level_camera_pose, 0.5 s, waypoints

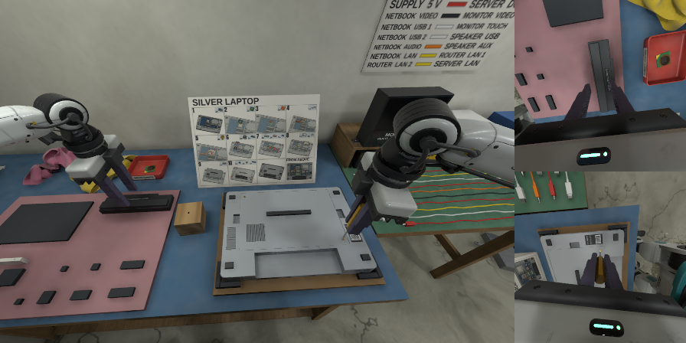R 223 395 221, 0 100 0, -17 0 -99, 17. L -377 434 338, 0 100 0, -6 0 100, 46. Base. Head 0 45. Camera 1336, 0 71 71, 100 0 0
R556599305500600500483500401017 L406608335500600500494500600046 B500500500 E500500

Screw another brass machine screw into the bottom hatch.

R556599306500600500585500448000
